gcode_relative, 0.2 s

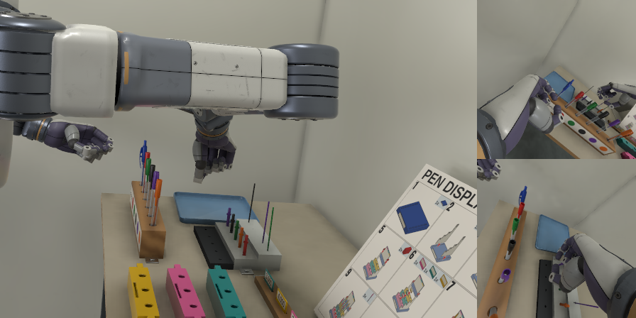R 596 11 900, -1 6 -100, 84 55 3, 3, tips 17 34 106, 18 60 108, 6 43 74, -10 40 66, -21 39 60. L 538 261 902, 13 -93 -34, -99 -14 0, 3, tips 17 -34 106, 18 -60 108, 7 -44 74, -10 -40 66, -21 -39 60. Camera -258 -826 1245, 73 64 -23, 68 -73 13

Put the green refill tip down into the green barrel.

T1 G91 G1 X2.9 Y-42.9 Z-8.1 A-0.6 B0.4 C-2.4 S3.3
T2 G91 G1 X0.0 Y-0.1 Z0.0 A0.0 B0.0 C0.0 S3.6
